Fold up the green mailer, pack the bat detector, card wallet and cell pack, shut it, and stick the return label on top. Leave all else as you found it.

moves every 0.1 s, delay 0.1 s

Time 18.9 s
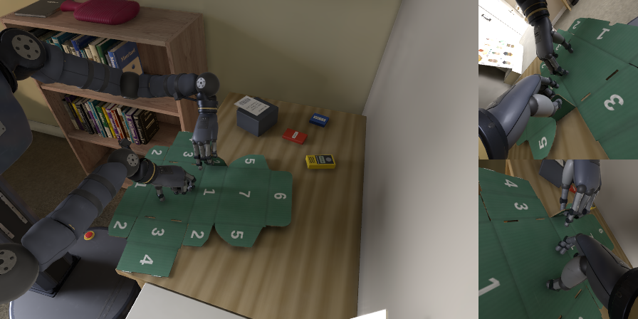C545 R451675389500600502588499547069t511504625i524588625m507587625r490540566l478539560e405617300 L474665418516599494524502597014t514448620i521401626m504436624r488421620l477437605e406635473

Rt504506500i500496500m499497499r500500498l501500498 L485521507t503504501i500496499r500498501l500498501
Rt503506500r500500497 L486526506t503509502l501500501
Rt501506500i500499500m499499500l501500497 L491529505501500501500t503511502i500496499
Rt500505500i500501500r500500497 L494532505502500501500t505513503i500497499l500498501
Rt499503500i500502500m499501501l500501498 L496528504l500497501
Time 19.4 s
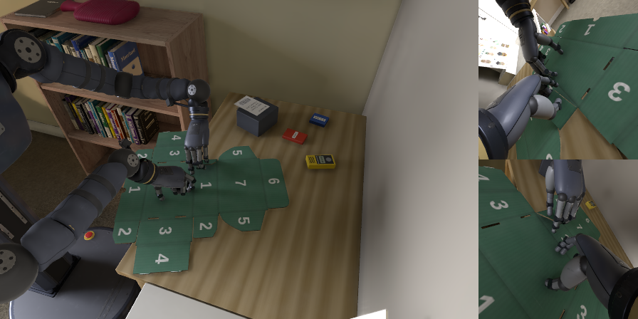C545 R451675388499600502589500546065t516506624i524585625m507586624r490540563l479539557e405617300 L466672420517598496524500597021t516449617i521397625m503429627r488419621l477434606e399637477

Rm500501501r500501499 Lt505505505m502517495
hold
Rt499501500m500502501r500500501l500500501
Ri500501500r500500502 L497519504t505496504l499498501
Rl500499502 L499517502t504496503r500504500
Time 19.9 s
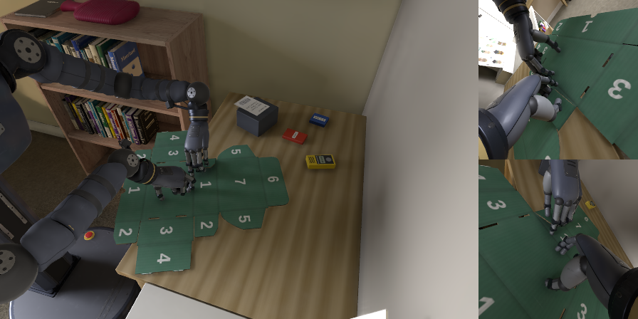C545 R451675388499600502589500546065t516505624i524586625m507585624r490541562l479540556e405617300 L466674420517599498523498597024t516448615i521395624m503424628r488417622l477431607e398637476

Rr500500502 L503514499t505496503m501514497r500506500l499498501
L508513492t505496503r500509499l500497501
Ri500501500 L516512486t505496503r500511499
Rl501500501 L521512480r499511498l500497501
R501510499t502500501 L523514476
